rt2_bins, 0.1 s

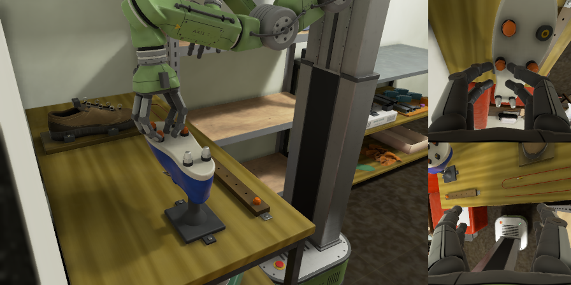R 344 -164 268, 37 32 -87, 0 -94 -34, 126, tips 18 -74 147, 18 74 147, -18 74 147, -18 -74 147. L 640 221 198, -2 17 -98, -99 -13 0, 23, tips 18 19 146, 18 -20 146, -18 -19 147, -18 19 146. Base. Camera 872 878 538, -43 -77 -47, -88 47 2

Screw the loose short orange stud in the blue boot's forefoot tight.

0 128 128 128 128 128 128 0 128 128 128 128 128 128 128 128 128 128 128 128 127 128 128 128 127 142 207 128 128 128 128 128 128 128 128 128 128 128 128 128 128 128
